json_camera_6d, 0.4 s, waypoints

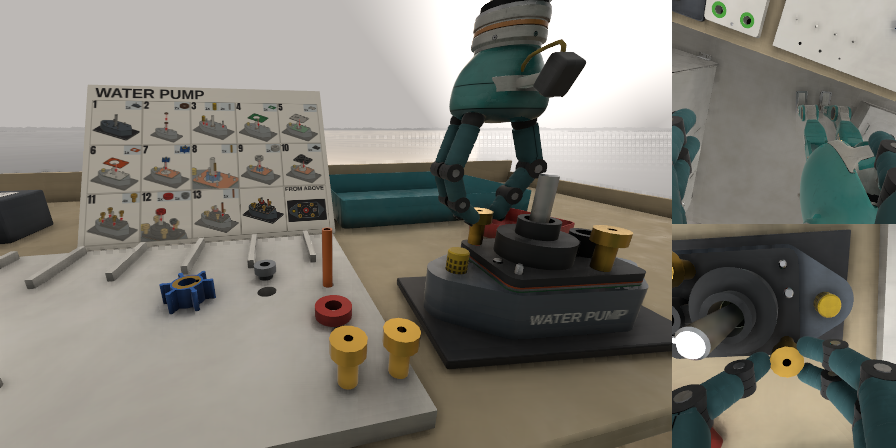R 158 -19 308, 1 95 31, -100 4 -9, 19, tips 0 -19 145, 12 18 147, -12 17 147. L -355 -192 -83, 0 95 31, 88 -15 46, 126, tips 0 75 145, 12 -74 147, -12 -74 147. Base. Head -29 18. Camera 189, 0 -95 -31
{"right": {"position": [0.158, -0.019, 0.308], "rotation": [0.099, 0.308, -0.946, -0.995, 0.040, -0.091], "gripper": 0.019, "thumb": [0.000, -0.019, 0.145], "index": [0.012, 0.018, 0.147], "middle": [-0.012, 0.017, 0.147]}, "left": {"position": [-0.355, -0.192, -0.083], "rotation": [-0.480, -0.275, 0.833, 0.877, -0.151, 0.456], "gripper": 0.126, "thumb": [0.000, 0.075, 0.145], "index": [0.012, -0.074, 0.147], "middle": [-0.012, -0.074, 0.147]}, "base": [0.000, 0.000, 0.000], "head": [-0.499, 0.319]}

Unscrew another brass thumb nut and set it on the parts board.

{"right": {"position": [0.157, -0.019, 0.309], "rotation": [0.847, 0.158, -0.508, -0.532, 0.264, -0.805], "gripper": 0.000, "thumb": [0.000, -0.007, 0.140], "index": [0.012, 0.008, 0.143], "middle": [-0.012, 0.009, 0.144]}, "left": {"position": [-0.355, -0.193, -0.083], "rotation": [-0.480, -0.275, 0.833, 0.877, -0.151, 0.456], "gripper": 0.126, "thumb": [0.000, 0.075, 0.145], "index": [0.012, -0.074, 0.147], "middle": [-0.012, -0.074, 0.147]}, "base": [0.000, 0.000, 0.000], "head": [-0.496, 0.317]}
